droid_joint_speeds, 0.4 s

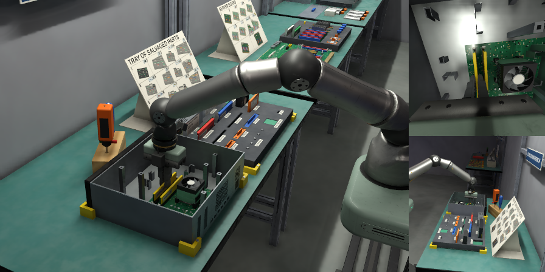R joints -43 57 -32 72 31 60 99, 620 283 50, 0 0 -100, -100 2 0, 5. Torso joints 500. Base. Camera 92 1221 800, 35 -80 -49, -91 -42 3

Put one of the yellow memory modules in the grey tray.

[0.03, -0.28, -0.07, 0.08, -0.11, 0.20, -0.06, 1.00, 0.000, 0.000, 0.000, 0.000]
